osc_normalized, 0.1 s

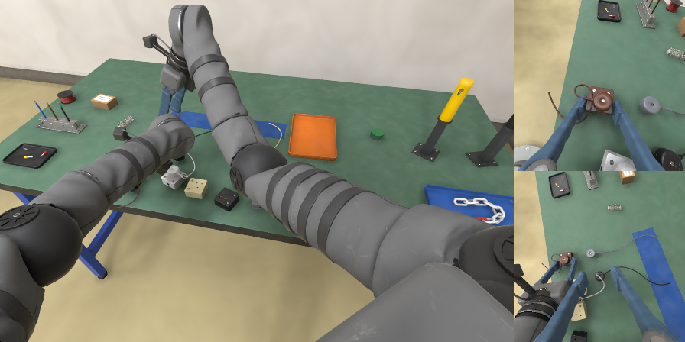R 758 -150 170, 31 30 -90, 67 -74 -2, 48. L 719 -8 23, 48 43 -77, 67 -74 0, 49. Camera 90 -40 607, 60 -34 -72, -50 -87 0

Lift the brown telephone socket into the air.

[-0.012, 0.017, 0.019, 0.000, 0.000, 0.007, 0.23, 0.000, 0.000, 0.057, 0.000, 0.000, 0.000, 0.39]
